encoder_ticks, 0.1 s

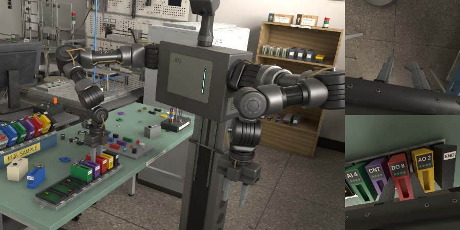R joints 86 40 -124 125 -60 -22 66, 368 -277 77, 0 0 -100, -97 -24 0, 32. L joints 114 62 -122 115 -77 6 147, 435 437 242, 0 0 -100, -12 99 0, 39. Torso joints 805. Base. Camera 1235 837 761, -74 -60 -31, -65 75 9
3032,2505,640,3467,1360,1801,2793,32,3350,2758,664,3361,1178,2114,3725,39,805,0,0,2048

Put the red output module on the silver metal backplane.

3014,2506,641,3449,1373,1795,2773,23,3349,2757,664,3359,1178,2115,3724,39,805,0,0,2048
